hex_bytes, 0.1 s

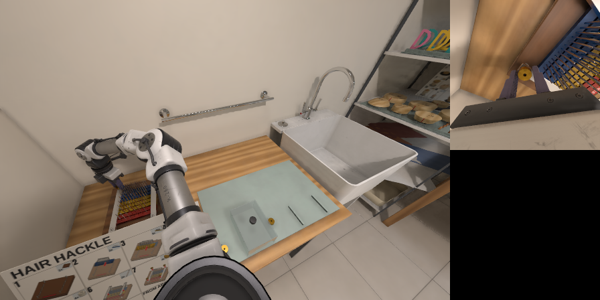R -502 594 418, 0 100 0, 93 0 -37, 31. Base. Camera 1421, 0 66 75, 100 0 0

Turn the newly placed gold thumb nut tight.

8047F980280380654DB79800800800
